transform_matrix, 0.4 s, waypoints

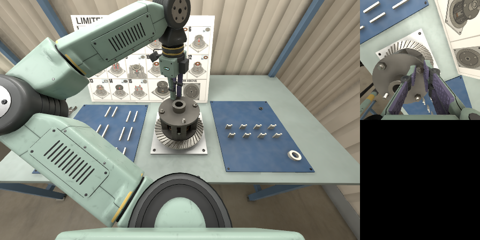R 613 21 165, 0 0 -100, 90 -44 0, 16. Base. Head 0 50. Camera 233 0 459, 64 0 -77, 0 -100 0
matrix: 0.442 0.897 0.003 0.613 0.897 -0.442 0.001 0.021 0.003 0.002 -1.000 0.165; gripper: 0.016
base: 0.000 0.000 0.000
head: 0.001 0.873

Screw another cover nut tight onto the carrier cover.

matrix: 0.985 0.174 0.003 0.612 0.174 -0.985 0.000 0.021 0.003 0.001 -1.000 0.165; gripper: 0.010
head: -0.004 0.871
